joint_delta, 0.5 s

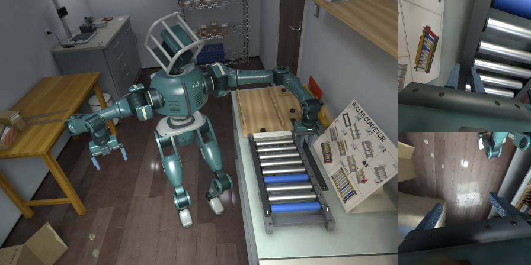R joints 136 100 -111 126 -81 114 -150, 279 -420 201, 0 0 -100, 0 100 0, 110. L joints 94 62 -95 77 -88 89 -7, 506 433 113, -1 0 -100, -38 -92 1, 23. Torso joints 343. Base. Camera 1249 -288 972, -76 22 -61, 37 92 -12

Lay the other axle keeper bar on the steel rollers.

L478348510314501489464477 B500500500
